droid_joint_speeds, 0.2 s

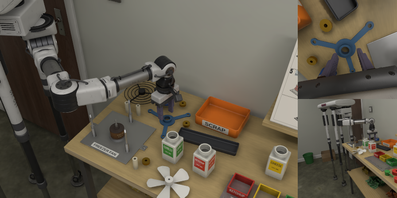R joints 61 91 -92 102 90 -88 -104, 741 -93 47, 1 -1 -100, -58 -82 0, 49. Torso joints 649. Base. Camera 883 -1124 998, -15 75 -64, 99 16 -5

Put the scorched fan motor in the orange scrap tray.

[0.47, 0.27, 0.22, 0.46, 0.31, -0.13, 1.14, 0.34, -0.027, 0.000, 0.000, 0.00]
